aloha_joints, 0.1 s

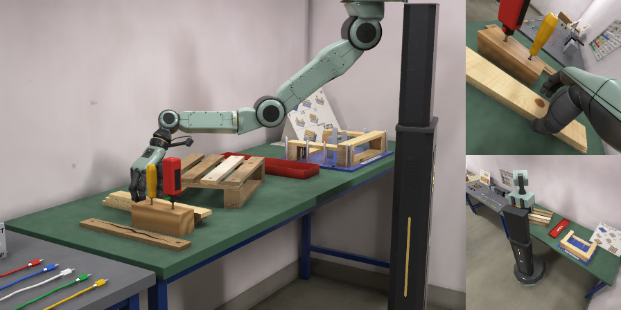R joints -26 44 47 29 -68 -54, 684 406 907, -1 0 -100, 28 96 0, 70, tips 19 12 149, 31 101 150, 8 101 150, -13 48 80. Torso joints 714. Base. Camera -290 2297 1496, 33 -92 -21, -94 -34 0
[-0.445, 0.775, 0.822, 0.512, -1.187, -0.939, 0.61, 0.019, 0.012, 0.149, 0.031, 0.101, 0.150, 0.008, 0.101, 0.150, -0.013, 0.048, 0.080, 0.714, 0.000, 0.000, 0.000]

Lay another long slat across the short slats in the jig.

[-0.445, 0.772, 0.799, 0.518, -1.160, -0.955, 0.61, 0.019, 0.011, 0.149, 0.031, 0.101, 0.150, 0.008, 0.101, 0.150, -0.013, 0.048, 0.079, 0.714, 0.000, 0.000, 0.000]
